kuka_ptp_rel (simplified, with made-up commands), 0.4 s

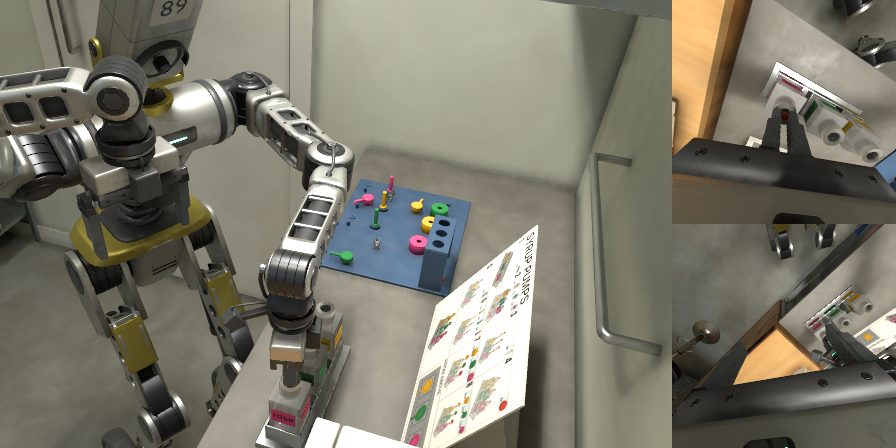R joints 144 41 -111 102 -48 99 -124, 364 -175 404, 0 0 -100, 0 100 0, 110. L joints 88 -5 -86 51 -94 92 -80, 526 -47 160, 0 0 -100, -70 71 0, 10. Torso joints 374. Base. Camera 1006 -431 920, -58 55 -60, 67 74 5

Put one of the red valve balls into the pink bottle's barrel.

L: PTP_REL {A1 -0.15, A2 0.08, A3 -0.07, A4 -0.03, A5 -0.08, A6 -0.18, A7 -0.11}
L: GRIP(23.4)
